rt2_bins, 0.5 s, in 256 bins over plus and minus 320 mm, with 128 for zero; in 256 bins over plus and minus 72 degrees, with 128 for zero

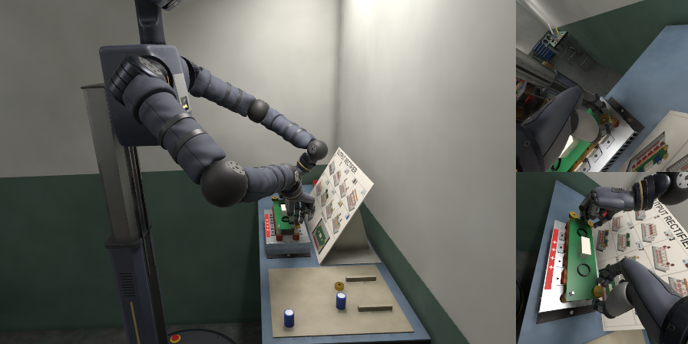R 453 -32 958, 0 0 -100, 49 87 0, 30, tips 14 25 124, 24 69 126, 6 69 125, -10 40 66, -21 39 59. L 447 185 955, 0 0 -100, 96 -27 0, 16, tips 18 -31 124, 24 -62 125, 6 -63 125, -10 -43 56, -22 -42 51. Base. Camera 369 -1039 1475, -3 95 -32, 100 2 -4

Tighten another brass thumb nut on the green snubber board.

0 128 128 127 128 128 133 216 128 131 128 128 124 128 128 125 128 128 128 128 128 128 128 128 128 128 128 128 150 201 130 135 130 129 125 129 128 124 129 128 128 128 128 128 128 128 128 128
